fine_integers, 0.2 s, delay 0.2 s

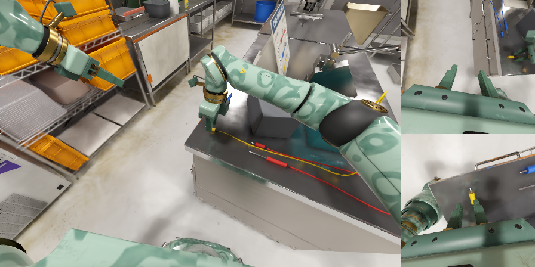R 516 30 44, -1 2 -100, 95 -32 -2, 26. L 513 326 196, 52 -30 -80, -50 -87 0, 50. Base. Camera 178 13 428, 61 10 -79, 16 -99 0
51618,3043,4442,-25299,-18205,-67,2564,51291,32614,19626,27376,-7355,9083,4974,0,0,0

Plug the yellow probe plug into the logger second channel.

51793,2851,4148,-25374,-18095,-66,3164,51288,32598,19620,27377,-7356,9081,4974,-7,-21,-1
